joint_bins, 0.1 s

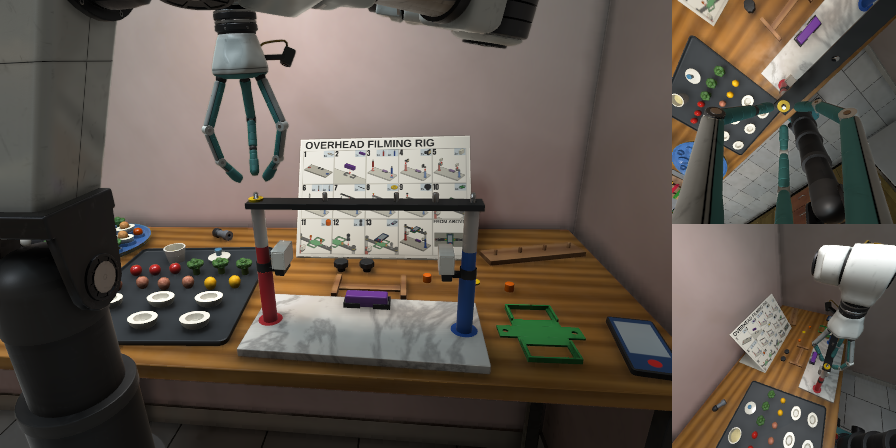R joints 78 50 -73 134 -90 101 69, 302 -132 1092, 0 0 -100, -97 -23 0, 36, tips 0 -24 199, 21 12 200, -21 12 199. Torso joints 472. Base. Camera -346 -366 1253, 92 15 -35, 14 -99 -5

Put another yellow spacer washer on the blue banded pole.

127 135 129 129 129 127 122 64 128 126 128 130 129 128 126 129 128 128 128 128 128
